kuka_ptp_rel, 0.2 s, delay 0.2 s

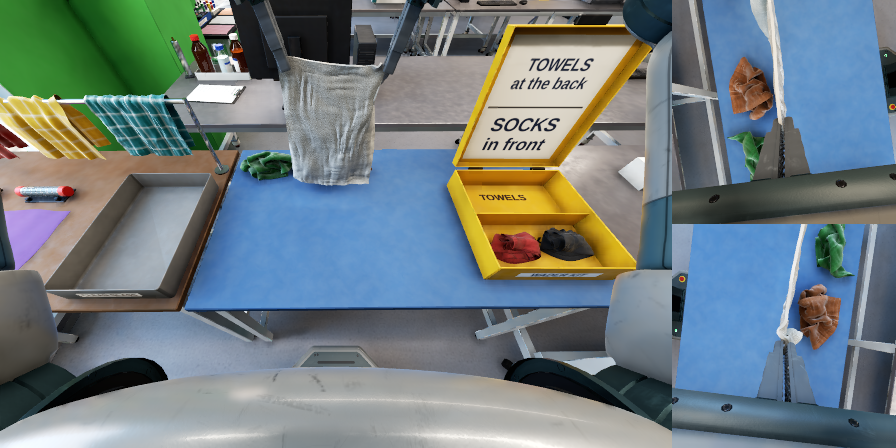R joints 116 22 -101 61 -57 91 -50, 726 -123 444, 0 26 -97, 100 0 0, 4. L joints 125 18 -123 60 -39 83 -58, 727 118 447, 0 -26 -97, -100 0 0, 3. Torso joints 739. Base. Head 0 54. Camera 131 0 654, 58 0 -82, 0 -100 0

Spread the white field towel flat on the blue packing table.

R: PTP_REL {A1 -0.02, A2 -0.07, A3 0.03, A4 -0.19, A5 -0.03, A6 0.07, A7 -0.10}
R: GRIP(0.0)
L: PTP_REL {A1 -0.03, A2 -0.04, A3 0.05, A4 -0.14, A5 -0.03, A6 0.08, A7 -0.04}
L: GRIP(0.8)
